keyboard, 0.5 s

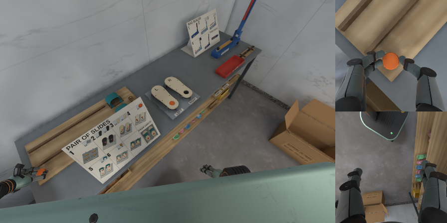R 223 722 74, -1 100 6, -63 -5 77, 126, tips 0 -75 146, 12 74 147, -12 74 147. L -678 793 127, -3 86 51, 98 12 -13, 32, tips 0 25 145, 12 -21 146, -12 -26 147. Base. Camera 1649, 0 84 54, 100 0 0

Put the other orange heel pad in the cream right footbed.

L> d1 r27 x15
